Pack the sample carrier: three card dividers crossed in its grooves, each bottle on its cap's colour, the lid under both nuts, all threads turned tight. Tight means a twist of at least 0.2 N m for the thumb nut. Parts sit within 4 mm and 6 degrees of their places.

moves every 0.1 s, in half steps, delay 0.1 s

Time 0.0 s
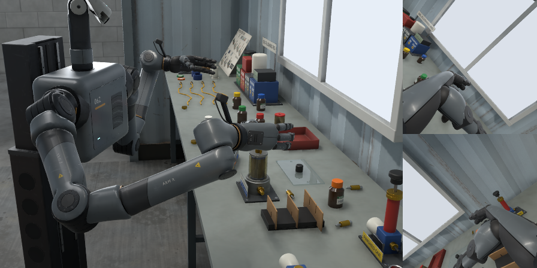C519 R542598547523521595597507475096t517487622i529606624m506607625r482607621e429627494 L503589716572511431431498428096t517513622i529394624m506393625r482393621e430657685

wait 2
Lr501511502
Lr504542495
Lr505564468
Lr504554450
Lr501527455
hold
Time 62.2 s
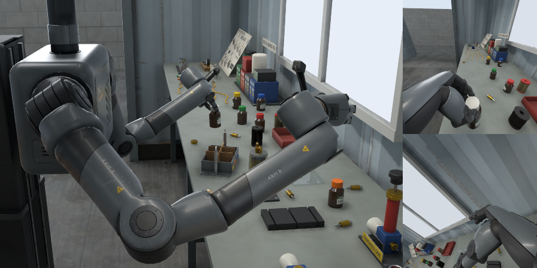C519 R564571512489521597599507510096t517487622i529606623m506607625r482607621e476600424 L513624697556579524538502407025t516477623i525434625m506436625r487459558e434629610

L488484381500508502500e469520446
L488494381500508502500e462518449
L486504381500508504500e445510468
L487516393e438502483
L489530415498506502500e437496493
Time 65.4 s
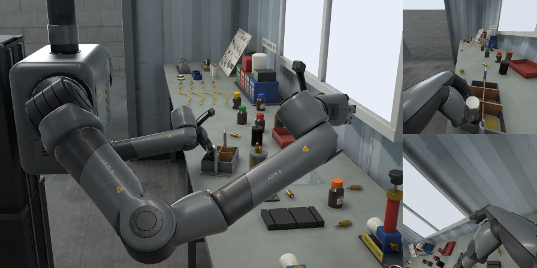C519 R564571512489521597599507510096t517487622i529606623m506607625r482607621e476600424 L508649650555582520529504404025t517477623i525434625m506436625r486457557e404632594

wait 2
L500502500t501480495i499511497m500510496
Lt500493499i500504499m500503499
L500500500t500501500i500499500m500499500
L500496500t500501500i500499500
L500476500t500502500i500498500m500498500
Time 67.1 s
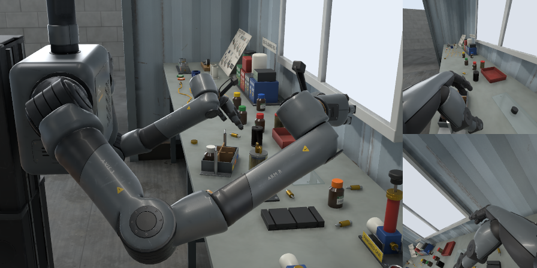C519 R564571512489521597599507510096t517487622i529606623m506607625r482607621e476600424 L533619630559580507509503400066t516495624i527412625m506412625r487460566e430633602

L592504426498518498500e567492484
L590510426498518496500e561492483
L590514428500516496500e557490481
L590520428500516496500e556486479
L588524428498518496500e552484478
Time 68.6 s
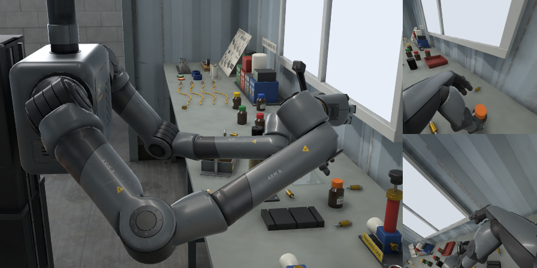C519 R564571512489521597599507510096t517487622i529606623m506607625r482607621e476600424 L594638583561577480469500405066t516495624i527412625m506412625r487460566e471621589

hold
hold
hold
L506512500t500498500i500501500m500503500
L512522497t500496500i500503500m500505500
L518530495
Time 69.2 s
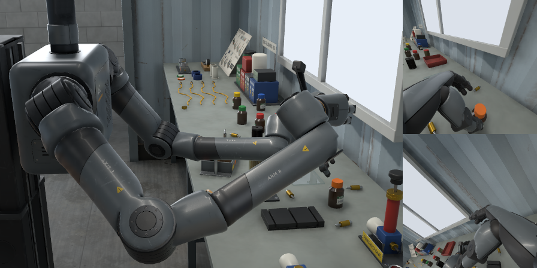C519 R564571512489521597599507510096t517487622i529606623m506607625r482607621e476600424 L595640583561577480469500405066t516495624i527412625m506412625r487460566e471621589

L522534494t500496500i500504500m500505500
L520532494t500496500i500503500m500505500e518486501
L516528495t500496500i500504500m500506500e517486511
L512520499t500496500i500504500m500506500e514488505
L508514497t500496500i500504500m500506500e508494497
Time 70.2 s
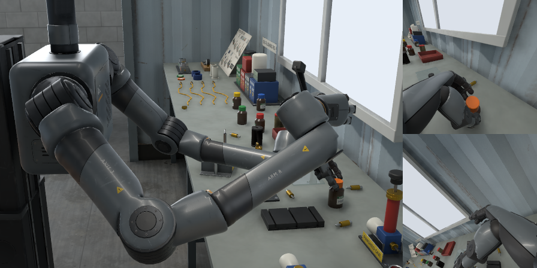C519 R564571512489521597599507510096t517487622i529606623m506607625r482607621e476600424 L601650581561577479469499405040t517484624i526424625m506430625r487460566e476617588

L500500500t500495500i499506500m500506500
Lt500495500i499507500m500506500
Lt500498500i499507500m500502500
Lt500500499i499507500m500501499
Lt500496499i500503499m500504498
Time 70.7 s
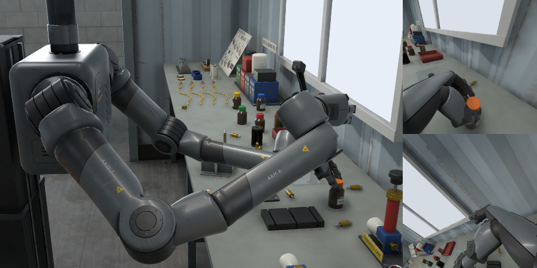C519 R564571512489521597599507510096t517487622i529606623m506607625r482607621e476600424 L601650581561577480469499405029t517480624i525434625m506436626r487460566e476617588

Lt501484497i500506498m500508497r500500499
Lt502474494i499510496m500512495r500500497
L500490500t503470492i499513496m500514495
L498468498500504500500m500514494r500500497
L489444493500514500500i499514495r500500497
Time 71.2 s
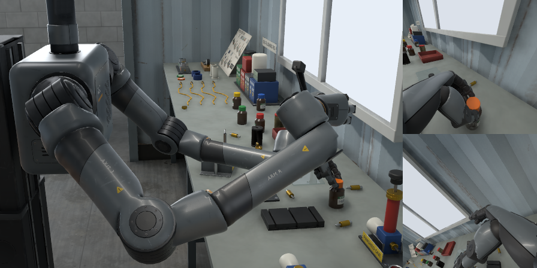C519 R564571512489521597599507510096t517487622i529606623m506607625r482607621e476600424 L601649581561577479469499405025t516478624i525435625m506438625r487460564e476617588

L468426481502530502500r500500497
L449416470504544502500r500500497e464516551
L439416461504550502500e462512555
L434420457504550504500r500499497e468506551
L440428459502548502500e478500544
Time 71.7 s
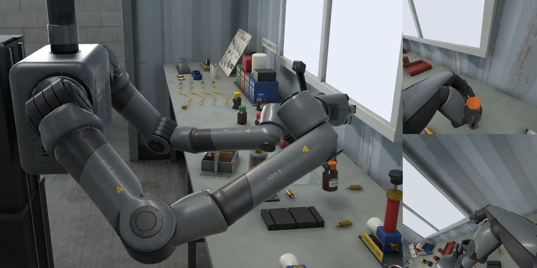C519 R564571512489521597599507510096t517487622i529606623m506607625r482607621e476600424 L591630574551578464442502419024t516478624i525436625m506438625r487460560e469620598

L449440464502542502500e485494537
L459454471502532502500r500499499
L472468480502522500500
L487486491
Lr500499499
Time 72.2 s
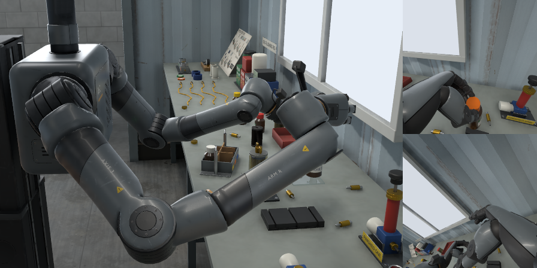C519 R564571512489521597599507510096t517487622i529606623m506607625r482607621e476600424 L578616564537580452418503443024t516478624i525436625m506438625r487458557e465619607

hold
hold
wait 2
B500500498
B500500492
B500500483
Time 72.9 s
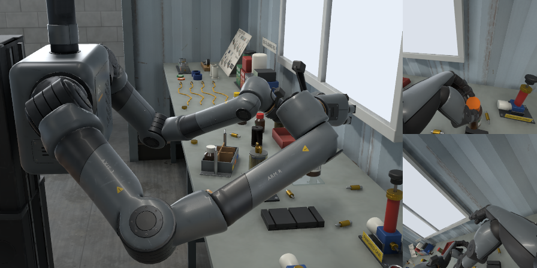C519 R564571512489521597599507510096t517487622i529606623m506607625r482607621e476600424 L577615564536580451417503444024t516478624i525436625m506438625r486457557e465619607

B500500475
L500498496 B500500468
R500500496 B500500462
B500500456
R498500498 L500500498500502500500 B500500450
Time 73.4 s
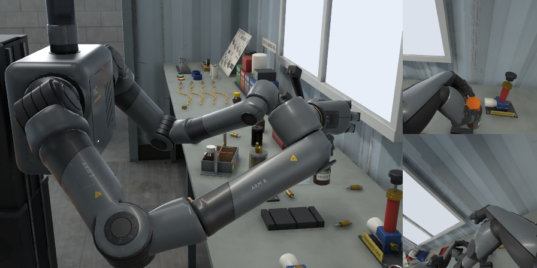C519 R562571497498521598600507500096t517487622i529606623m506607625r482607621e466600418 L581615547531580448412503452024t516478624i525436625m506438625r486457557e473619601

B500500445
R498498498 B500500439
B500500435
R498498498 B500500430
L498498500 B500500426
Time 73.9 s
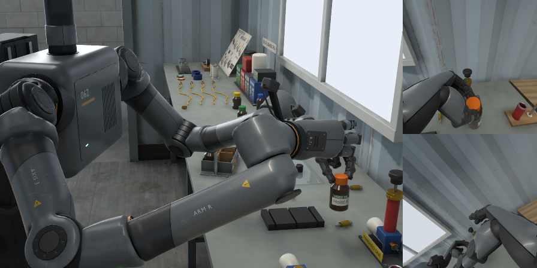C519 R553571465519521596597507479096t517487622i529606623m506607625r482607621e442600408 L582615510519580442404503473024t516478624i525436625m506438625r486457557e488619586

B500500422
L498498498 B500500420
R498500500 B500500418
B500500416
B500500415
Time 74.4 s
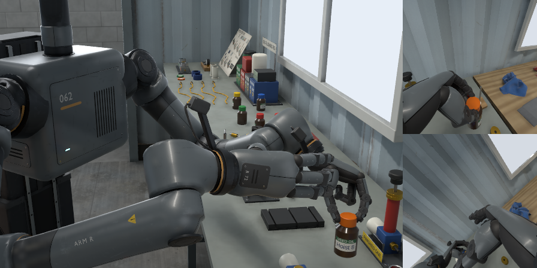C519 R530571425546521586587507451096t517487622i529606623m506607625r482607621e408600404 L571615460501580440400503502024t516478624i525436625m506438625r486457557e503619560

B500500415
B500500416
B500500418
B500500420
B500500422
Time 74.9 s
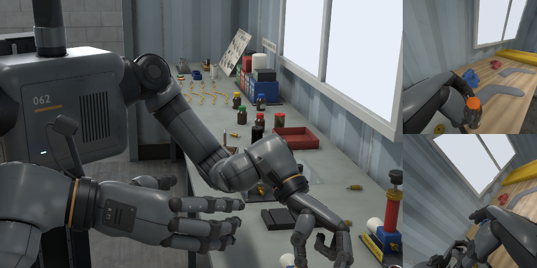C519 R493571393571521567567507426096t517487622i529606623m506607625r482607621e370600411 L543615413482580442406503534024t516478624i525436625m506438625r486457557e510619529

B500500425
B500500429
L500498502 B500500433
B500500437
B500500443
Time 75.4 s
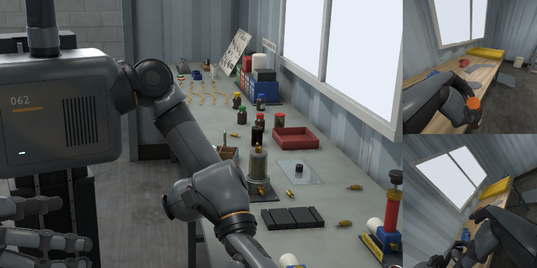C519 R454571375587521545544507411096t517487622i529606623m506607625r482607621e341600426 L507615380467580450419503558024t516478624i525436625m506438625r486457557e508619501

L502500502 B500500449
R502500502 B500500456
B500500462
L502498502 B500500468
R502498500 B500500475
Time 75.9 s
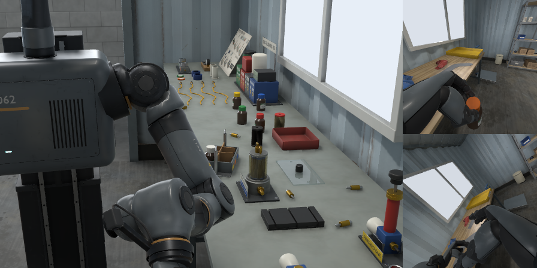C519 R425571369594521528527507404096t517487622i529606623m506607625r482607621e324600441 L479615365458580457431503573024t516478624i525436625m506438625r486457557e502619483

R502498500 L502498502 B500500482
R504500502 L504500502 B500500489
hold
B497500500
B491500501
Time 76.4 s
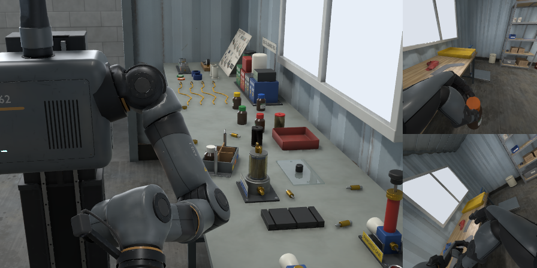C519 R416571369595521522521507402096t517487622i529606623m506607625r482607621e319600446 L469615361455580459436503577024t516478624i525436625m506438625r486457557e500619478

B485500501
L499494506500498500500 B479500500
B473500500
B468500499
R500498502 B463500499
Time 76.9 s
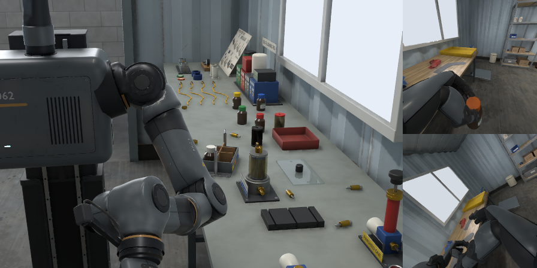C519 R415571378595521522521507402096t517487622i529606623m506607625r482607621e318600455 L468615370456580459435503576024t516478624i525436625m506438625r486457557e498619487

B458500499
B453500499
B449500499
B445500499
B442500499
